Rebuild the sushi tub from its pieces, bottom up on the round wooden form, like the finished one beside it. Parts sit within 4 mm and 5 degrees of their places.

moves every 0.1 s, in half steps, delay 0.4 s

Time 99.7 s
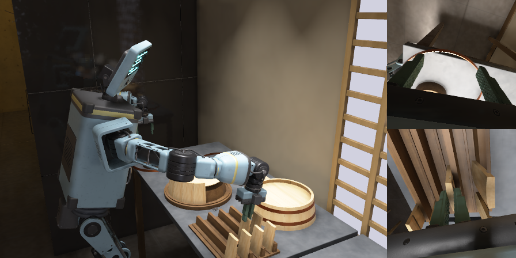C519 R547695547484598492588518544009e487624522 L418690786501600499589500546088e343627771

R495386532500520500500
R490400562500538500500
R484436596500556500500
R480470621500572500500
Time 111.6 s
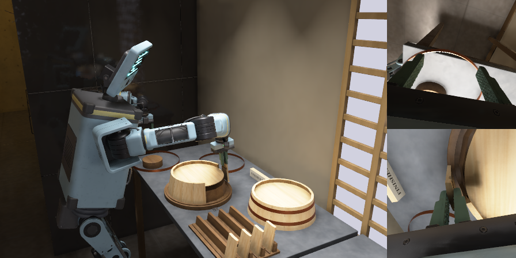C519 R536689666512599504410512459009e508615592 L418689786501600499589500546088e343627771

R483508491
R489512494
R494514497501500499500
R496512498503500494500
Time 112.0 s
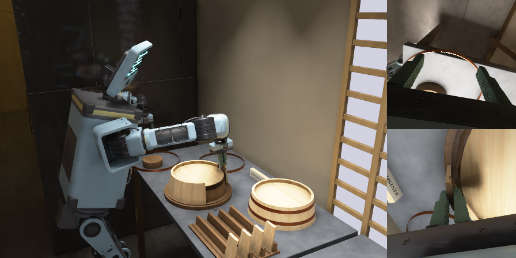C519 R534690665511599505410512459009e508615591 L418690786501600499589500546088e343627771

R494506497503500494500
hold
R499504499500500500500
hold
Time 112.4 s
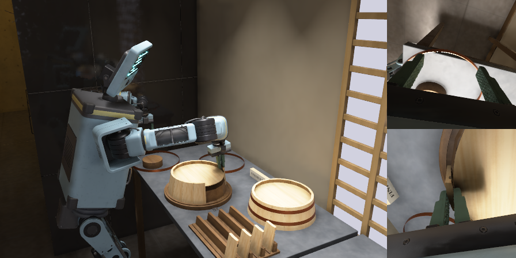C519 R532693663512599506410514459009e508616589 L418690786501600499589500546088e343627771

hold
R500500500
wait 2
R500500500
R500500500500500500511
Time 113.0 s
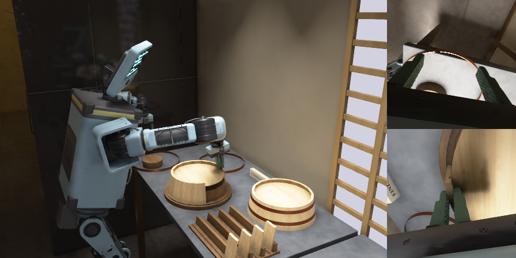C519 R532693663515599507410517459009e508616587 L418690786501600499589500546088e343627771

hold
hold
hold
R499490499
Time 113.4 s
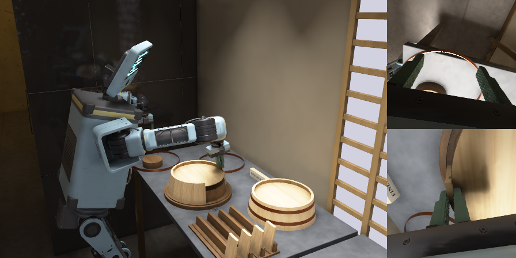C519 R532693663515599507410516459009e508616587 L418690786501600499589500546088e343627771

R494466497
R492450480
R494452442500500503500
R495468405497498506500e495478411
R500486381497498508500e490488394
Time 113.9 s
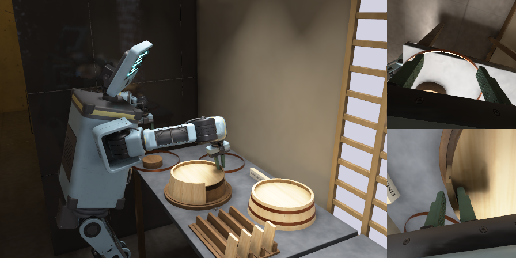C519 R532692663515599507410516459020e508615587 L418690786501600499589500546088e343627771

R503502370496498510503e484502388
R502508366496500510500e477510386
R502506366494500508500e467508388
R503506367494498508500
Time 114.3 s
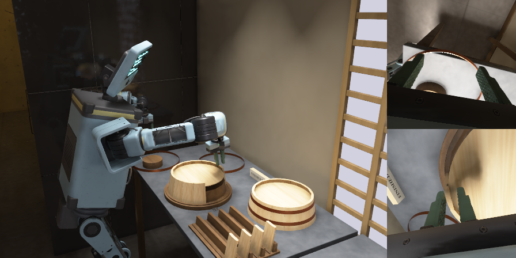C519 R530683652513599506410515458020e508610575 L418690787501600499589500546088e343627771

R502506368494498508500
R502508368496500510500
R503506367497500508503
R503506367494498508500e442518422
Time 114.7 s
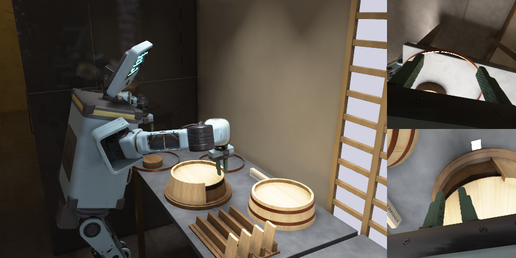C519 R531684623506600504410507458023e503611550 L418690786501600499589500546088e343627771

R503506367494498508500
R503504367494500508500
R502508366494500508500
R503506367494498508500
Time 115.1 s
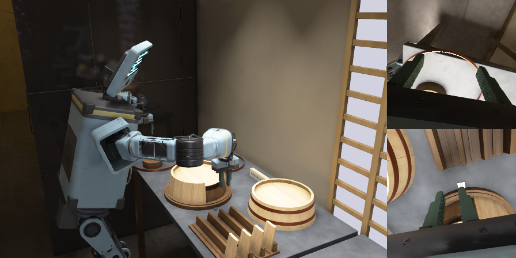C519 R531685595500600501410501457026e492617529 L418690786501600499589500546088e343627771

R502506368494498508503
R502506368494500508500
R502506368496500507500
R503506370496498507500
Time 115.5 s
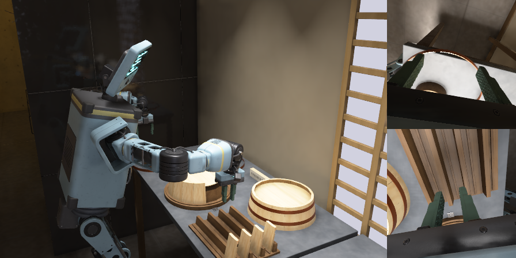C519 R532686566494600498410494456026e479622515 L418690786501600499589500546088e343627771

R504504386496498507500
R502504415496500507500e489510497
R501502446
R502500476
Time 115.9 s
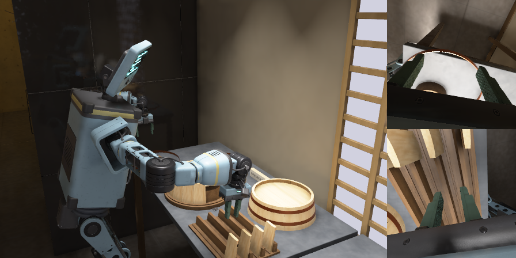C519 R532688537488599495411487455029e469626508 L418690786501600499589500546088e343627771

hold
hold
hold
hold
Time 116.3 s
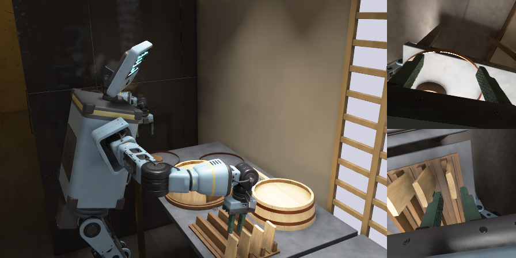C519 R532689518483598493412482455029e466628506 L418690786500600499589500546088e343627771

R496516498
R494530497
R494536497
R496530498500500500470
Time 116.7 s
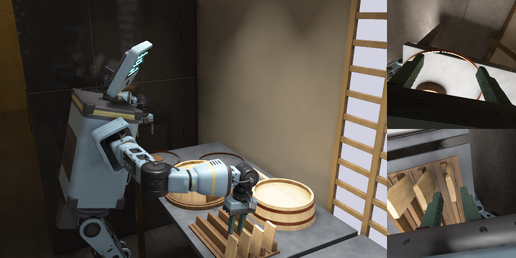C519 R532688517484598492412482455029e466628506 L418689786501600499589500546088e343627771

R497518500
hold
hold
R500496500
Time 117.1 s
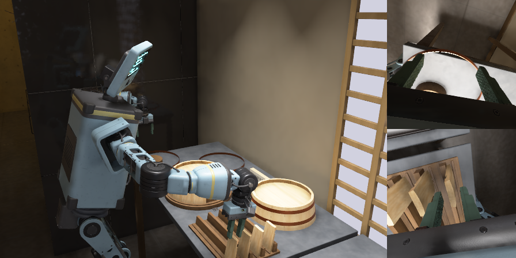C519 R532693517484598492412482455029e466629506 L418690786501600499589500546088e343627771

R500472500
R500442500
R500412500
R500394503499498501500
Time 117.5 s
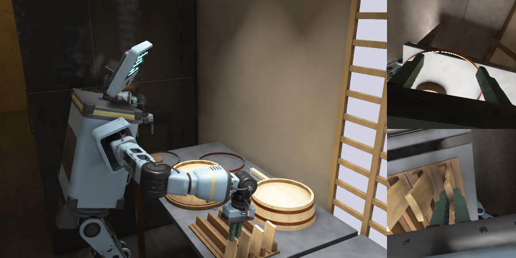C519 R531696517484598492412482455009e466629506 L418690786501600499589500546088e343627771

R501390521497486500500
R503400547500472500500
R507430579500454500500
R507462606500438500500
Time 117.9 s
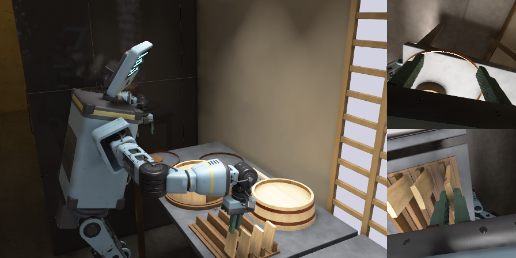C519 R531684517484598493412482455009e465628505 L418689786501600499589500546088e343627771

R509484622500428500500e540474525
R510496626503426500500e543468531
R510500626503426500500e546464536 Le500496500
R510506626503426500500e551468542
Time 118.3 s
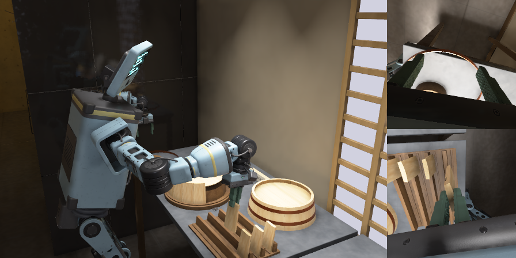C519 R532664527486598489423482439009e468625507 L418689786501600499589500546088e343627771

R510502626503426500500e551466551
R508498628503426500500
R510498629504426499500
R508508628501428501500
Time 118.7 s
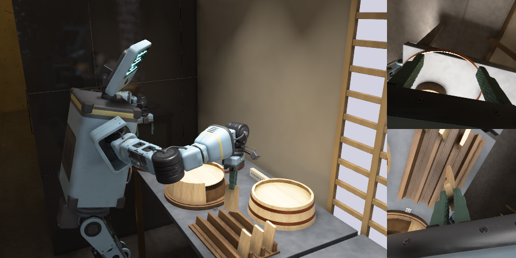C519 R534662553494599484466483408009e478619514 L418689786501600499589500546088e343626771

R508500628503428500500e549474575
R508500628503426500500e545476579
R508500628503426500500e543482586
R508498630501426501500e539484593
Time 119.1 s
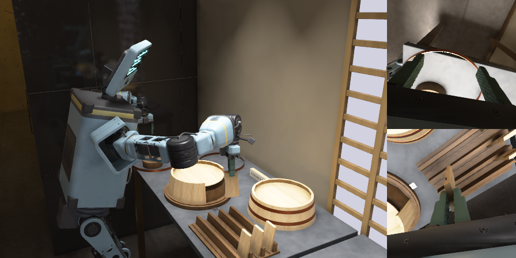C519 R536662581503599485520484403009e489612527 L418690786500600499589500546088e343626771

R507502629501426501500e535492594
R507500629501426501500e529496597
R506512625501428501500e525504598
R506518619501432501500e518508594
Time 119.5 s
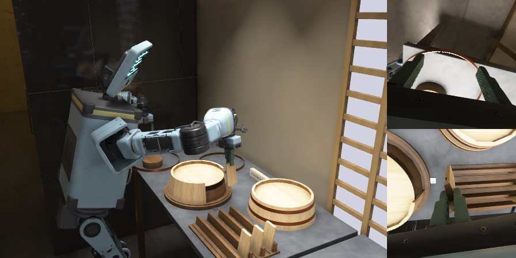C519 R538662608510599490568486428009e499607544 L418689787501600499589500546088e343627771

R505544592501446501500
R503572564501464501500
R504588533501482499500
R503592509501494499500
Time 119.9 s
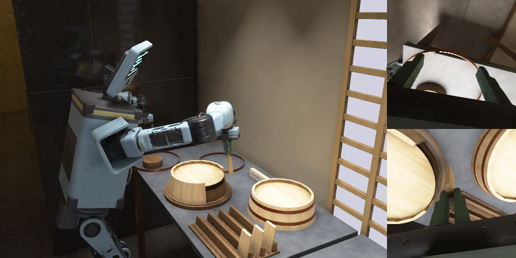C519 R539663636512599496596487474009e506606566 L418690786500600499589500546088e343627771

R501578499e503532503
R500556497
R500528500
hold
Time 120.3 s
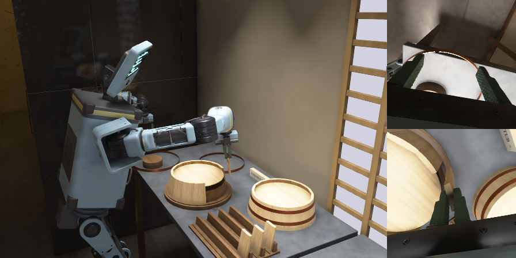C519 R539677651512599500599488503009e509614579 L418690787501600499589500546088e343627771

hold
hold
R492502500
R483506500
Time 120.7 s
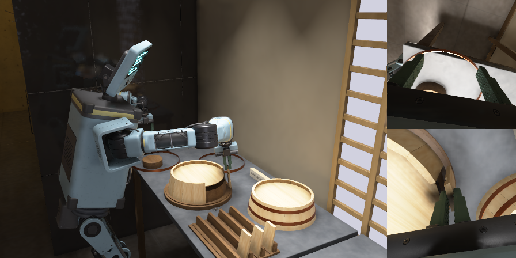C519 R540689651512599500599488504009e509619579 L418690786501600499589500546088e343627771

R480508500497500500500
R482510498
R489512500
R494514500500500497500
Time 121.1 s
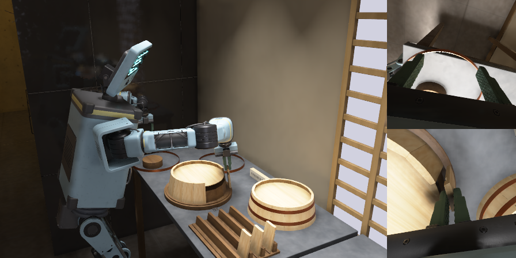C519 R539689651512599500599488503009e509619579 L418689786501600499589500546088e343627771

R496510501500500494500
R494506500502500493500
R494502500
hold
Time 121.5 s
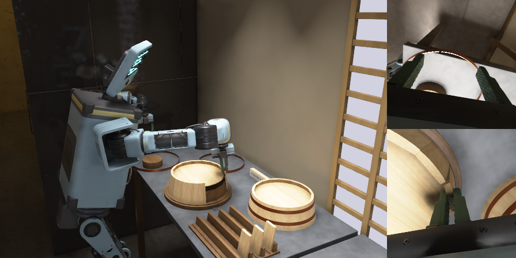C519 R535692651512599499599488504009e509620579 L418690786501600499589500546088e343627771

hold
R500502500500500500511
hold
hold
